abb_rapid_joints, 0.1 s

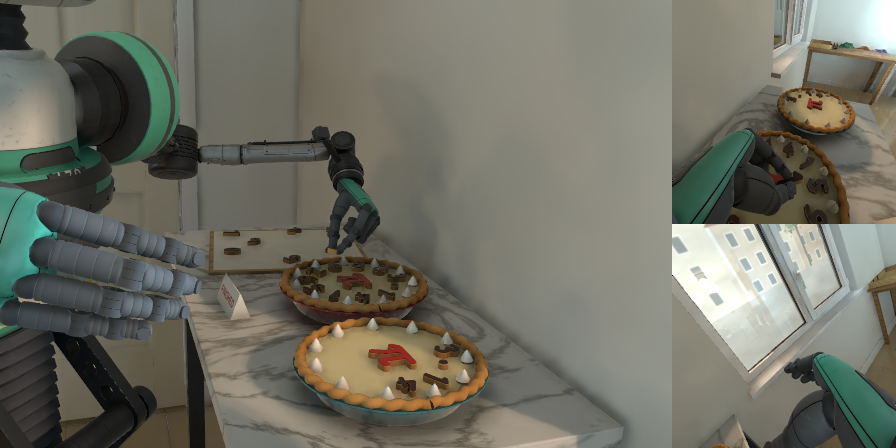R joints -10 43 41 134 -96 61 -124, 420 -284 327, 35 85 -39, 93 -35 7, 96, tips 15 -12 123, 21 106 124, 4 106 125, -13 107 122, -28 104 102. L joints -37 55 48 95 115 -84 -26, 298 453 110, -21 -61 -76, -95 31 1, 0, tips 15 -38 124, 16 -57 125, 7 -45 64, -10 -43 57, -22 -41 52. Torso joints 308. Base. Camera 704 -654 473, -34 90 -27, 93 36 3
T_ROB_R: MoveAbsJ [-10.0,42.6,41.4,133.9,-95.7,61.2,-123.9], vmax, fine, tool0;
T_ROB_R: g_MoveTo 96.0;
T_ROB_R: Set_thumb [14.9,-12.0,123.1];
T_ROB_R: Set_index [21.1,105.6,124.2];
T_ROB_R: Set_middle [3.9,106.3,125.3];
T_ROB_R: Set_ring [-12.5,106.7,121.6];
T_ROB_R: Set_little [-28.1,104.4,102.2];
T_ROB_L: MoveAbsJ [-37.0,54.9,48.1,94.8,115.4,-84.3,-25.6], vmax, fine, tool0;
T_ROB_L: g_MoveTo 0.0;
T_ROB_L: Set_thumb [15.4,-38.3,124.1];
T_ROB_L: Set_index [15.9,-56.8,125.5];
T_ROB_L: Set_middle [6.7,-44.9,64.4];
T_ROB_L: Set_ring [-10.1,-42.8,57.2];
T_ROB_L: Set_little [-22.0,-41.4,52.1];
Set_torso [307.8];
Set_base [0.0,0.0,0.0];

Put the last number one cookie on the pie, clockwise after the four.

T_ROB_L: MoveAbsJ [-34.5,56.3,40.8,103.5,112.8,-71.8,-15.5], vmax, fine, tool0;
T_ROB_L: Set_thumb [16.2,-46.3,121.5];
T_ROB_L: Set_index [17.1,-49.3,123.5];
T_ROB_L: Set_middle [6.7,-44.9,64.2];
T_ROB_L: Set_ring [-10.2,-43.0,56.9];
T_ROB_L: Set_little [-21.7,-41.4,52.1];
Set_base [-0.1,0.1,0.0];
